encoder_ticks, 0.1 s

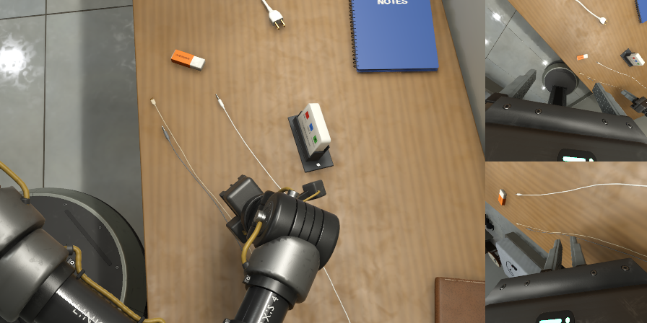R joints 19 71 -30 114 -69 4 117, 380 -371 77, 9 52 -85, 5 -86 -52, 17. L joints 138 -4 -135 91 -39 47 -172, 526 37 363, 0 0 -100, 0 -100 0, 110. Torso joints 735. Camera 143 -697 1130, 25 33 -91, 75 -66 -3
2264,2853,1712,3345,1266,2096,3383,17,3618,1999,508,3086,1603,2582,86,110,735

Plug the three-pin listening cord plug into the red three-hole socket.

2332,2758,1656,3349,1229,2049,3358,17,3617,1999,508,3086,1603,2581,86,110,736
